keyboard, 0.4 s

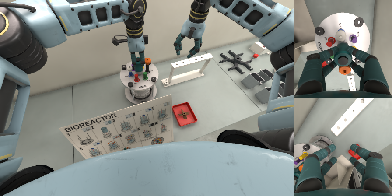R 177 329 429, 0 100 0, 91 0 -41, 34, tips 19 -25 131, 19 26 131, -19 25 131, -19 -25 131. L -43 365 400, 1 100 1, -15 -1 99, 16, tips 20 15 129, 19 -17 129, -19 -18 130, -19 18 130. Base. Camera 630, 0 88 48, 100 0 0

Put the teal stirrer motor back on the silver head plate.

R> w1 x1 L> r10 w1 x15
